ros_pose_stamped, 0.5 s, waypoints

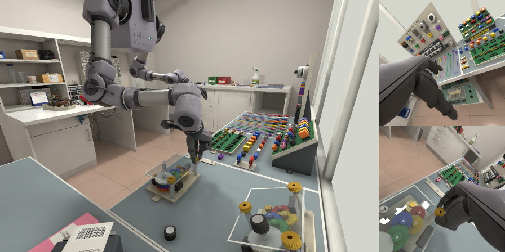R 397 -320 84, 0 -1 -100, 15 99 -1, 18, tips 14 30 124, 22 64 125, 5 63 125, -11 40 63, -27 37 57. L 289 320 189, 24 0 -97, -97 0 -24, 96, tips 15 12 123, 26 -105 124, 5 -106 125, -16 -106 122, -40 -102 103. Base. Camera 504 -867 391, -22 92 -31, 97 22 -1
right_pose: {position: {x: 0.3966, y: -0.3202, z: 0.0844}, orientation: {x: 0.074, y: 0.997, z: -0.006, w: 0.001}}
right_gripper: {position: 0.0179}
right_thumb: {thumb_x: 0.0140, thumb_y: 0.0304, thumb_z: 0.1240}
right_index: {index_x: 0.0220, index_y: 0.0639, index_z: 0.1254}
right_middle: {middle_x: 0.0050, middle_y: 0.0625, middle_z: 0.1250}
right_ring: {ring_x: -0.0114, ring_y: 0.0400, ring_z: 0.0631}
right_little: {little_x: -0.0271, little_y: 0.0375, little_z: 0.0569}
left_pose: {position: {x: 0.2893, y: 0.3199, z: 0.1894}, orientation: {x: -0.700, y: 0.703, z: -0.085, w: 0.086}}
left_gripper: {position: 0.0960}
left_thumb: {thumb_x: 0.0150, thumb_y: 0.0120, thumb_z: 0.1231}
left_index: {index_x: 0.0259, index_y: -0.1054, index_z: 0.1244}
left_middle: {middle_x: 0.0050, middle_y: -0.1062, middle_z: 0.1253}
left_ring: {ring_x: -0.0161, ring_y: -0.1063, ring_z: 0.1217}
left_little: {little_x: -0.0397, little_y: -0.1020, little_z: 0.1032}
base: {forward: 0.0000, left: 0.0000, turn_left: 0.000}

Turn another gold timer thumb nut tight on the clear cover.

right_pose: {position: {x: 0.3975, y: -0.3175, z: 0.0843}, orientation: {x: 0.572, y: 0.820, z: 0.000, w: 0.001}}
right_gripper: {position: 0.0029}
right_thumb: {thumb_x: 0.0165, thumb_y: 0.0484, thumb_z: 0.1184}
right_index: {index_x: 0.0211, index_y: 0.0530, index_z: 0.1226}
right_middle: {middle_x: 0.0050, middle_y: 0.0540, middle_z: 0.1217}
right_ring: {ring_x: -0.0114, ring_y: 0.0406, ring_z: 0.0584}
right_little: {little_x: -0.0271, little_y: 0.0375, little_z: 0.0540}
left_pose: {position: {x: 0.2895, y: 0.3199, z: 0.1895}, orientation: {x: -0.700, y: 0.703, z: -0.085, w: 0.086}}
base: {forward: 0.0001, left: 0.0000, turn_left: 0.000}
